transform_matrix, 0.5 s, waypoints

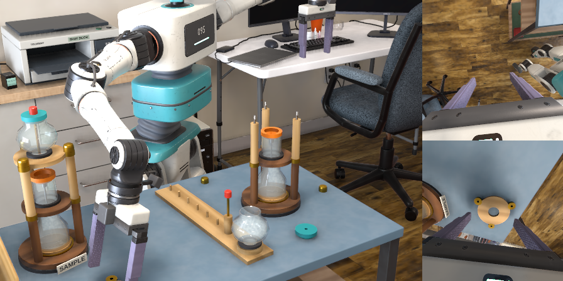R 319 -786 61, -11 -23 -97, 91 -41 -1, 125. L 401 380 258, 0 1 -100, -54 -84 0, 100. Base. Camera 950 -1609 779, -40 83 -39, 90 43 -2
right matrix: 0.395 0.912 -0.109 0.319 0.883 -0.409 -0.231 -0.786 -0.256 -0.005 -0.967 0.061; gripper: 0.125
left matrix: 0.840 -0.543 -0.003 0.401 -0.543 -0.840 0.006 0.380 -0.006 -0.003 -1.000 0.258; gripper: 0.100
base: 0.000 0.000 0.000

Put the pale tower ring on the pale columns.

right matrix: 0.388 0.916 -0.101 0.317 0.884 -0.400 -0.241 -0.789 -0.261 0.004 -0.965 0.048
left matrix: 0.840 -0.543 -0.003 0.401 -0.543 -0.840 0.006 0.381 -0.006 -0.003 -1.000 0.258
